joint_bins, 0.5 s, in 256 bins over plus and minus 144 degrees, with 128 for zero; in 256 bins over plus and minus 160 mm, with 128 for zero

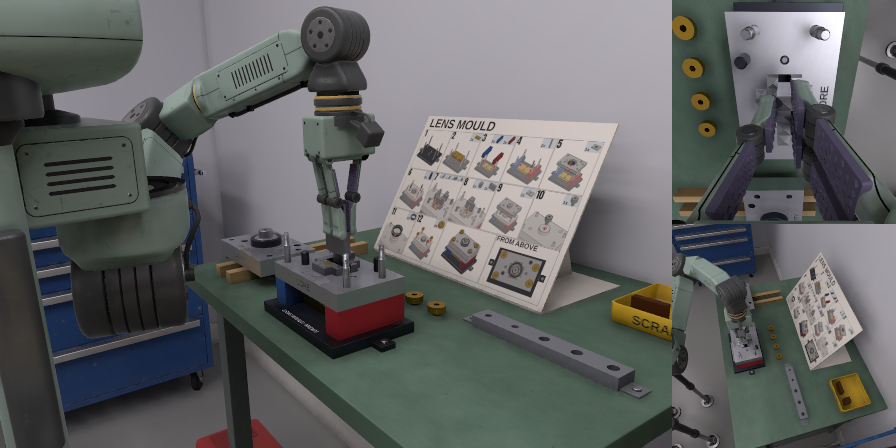R joints -71 108 51 126 51 108 25, 513 5 1001, 0 0 -100, -100 5 0, 11. Torso joints 568. Base. Camera 76 -605 1188, 56 79 -24, 81 -58 -4

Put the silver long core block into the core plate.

127 128 129 129 128 126 129 0 128 128 128 128
